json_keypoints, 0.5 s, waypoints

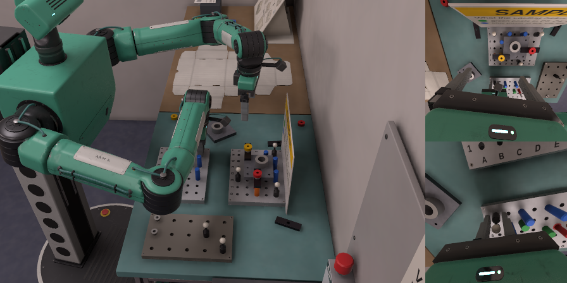R 459 92 896, 0 0 -100, 17 -98 0, 26. L 616 112 1098, 0 0 -100, 0 -100 0, 110. Camera 789 -939 1886, -20 72 -66, 97 24 -3
{"right": {"points": [458.5, 92.3, 1015.8, 455.0, 114.9, 895.7, 463.1, 69.2, 895.8]}, "left": {"points": [615.6, 111.2, 1217.8, 616.1, 46.6, 1097.6, 616.0, 176.6, 1098.0]}}

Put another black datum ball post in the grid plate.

{"right": {"points": [458.2, 92.3, 1053.4, 454.5, 114.7, 933.4, 462.4, 69.9, 933.4]}, "left": {"points": [526.1, 218.9, 1220.7, 525.9, 153.9, 1100.6, 525.8, 283.9, 1100.7]}}
